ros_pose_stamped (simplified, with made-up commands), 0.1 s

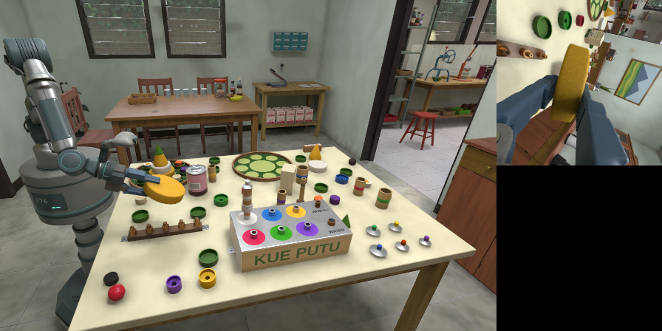R 334 584 240, -27 88 -39, -11 37 92, 35. Base. Camera 1091 924 694, -89 -3 -45, -4 100 1
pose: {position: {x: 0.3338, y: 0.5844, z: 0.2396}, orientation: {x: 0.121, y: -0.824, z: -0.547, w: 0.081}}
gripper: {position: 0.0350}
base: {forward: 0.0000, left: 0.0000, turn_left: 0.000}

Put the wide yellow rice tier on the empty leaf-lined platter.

pose: {position: {x: 0.3340, y: 0.5843, z: 0.2400}, orientation: {x: 0.121, y: -0.823, z: -0.548, w: 0.081}}
gripper: {position: 0.0340}
base: {forward: -0.0042, left: -0.0070, turn_left: 0.000}
